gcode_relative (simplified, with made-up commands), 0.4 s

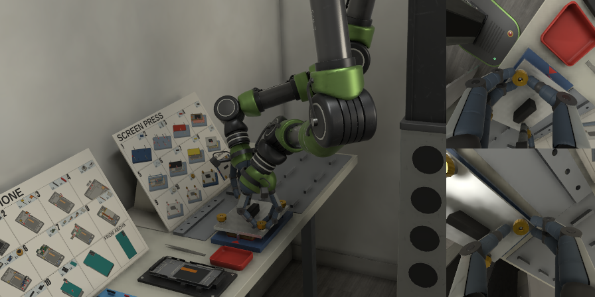R 390 -6 863, 1 -1 -100, 74 -67 1, 33, tips 0 -25 145, 12 24 147, -12 25 147. L 279 116 863, -1 0 -100, 84 54 -1, 14, tips 0 17 144, 12 -17 146, -12 -11 145. Base. Camera -354 1346 1599, 47 -80 -36, -87 -48 -8

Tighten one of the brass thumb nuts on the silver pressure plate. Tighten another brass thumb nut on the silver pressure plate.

T1 G91 G1 X-0.3 Y0.1 Z0.7 A0.1 B0.4 C11.6 S32.5
T2 G91 G1 X0.0 Y0.0 Z0.0 A0.0 B0.0 C0.0 S0.4
